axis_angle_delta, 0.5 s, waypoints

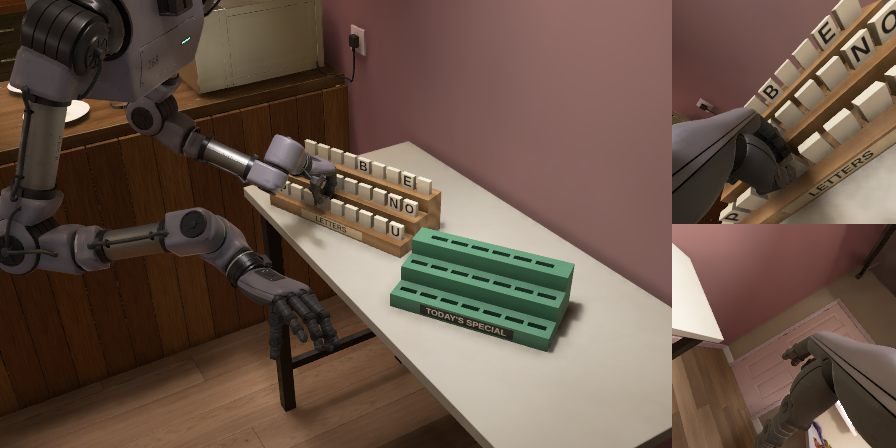R 422 -326 214, 38 -48 -79, 86 -13 49, 96, tips 15 -12 123, 26 105 124, 5 106 125, -16 106 122, -40 102 103. L 222 381 68, -7 20 -98, -39 -91 -16, 8, tips 15 -36 124, 21 -58 125, 5 -59 125, -11 -40 63, -27 -38 56. Base. Camera 755 -1142 965, -27 81 -52, 96 29 -4

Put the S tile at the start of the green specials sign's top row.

right position: 0.0 0.0 0.0; thumb: 0.0 0.0 0.0
left position: 0.7 -0.4 5.4; rotation: -0.02 0.00 -1.00 3.5; gripper: 0.0; thumb: 0.1 -1.0 -0.3; index: 0.0 0.5 -0.2; middle: 0.0 0.4 -0.1; ring: 0.0 -0.1 -0.6; little: 0.0 -0.1 -0.4
